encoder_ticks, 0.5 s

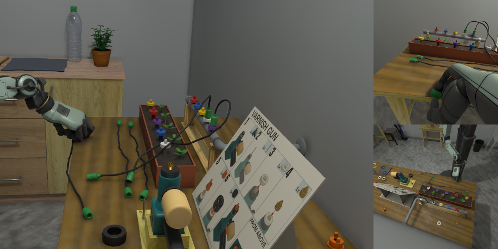R joints -97 -21 109 -22 -48 72, 60 398 -2, -30 32 -90, 73 69 0, 15, tips 22 32 128, 23 81 130, 8 52 90, -13 49 79. Torso joints 726. Base. Camera 1332 -272 564, -69 64 -33, 66 74 7
943,1811,3283,1798,1501,2864,15,22,32,128,23,81,130,8,52,90,-13,49,79,726,0,0,2048

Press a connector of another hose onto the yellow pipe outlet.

942,1810,3287,1798,1496,2864,8,22,37,129,24,75,130,8,52,90,-13,49,79,726,0,0,2048
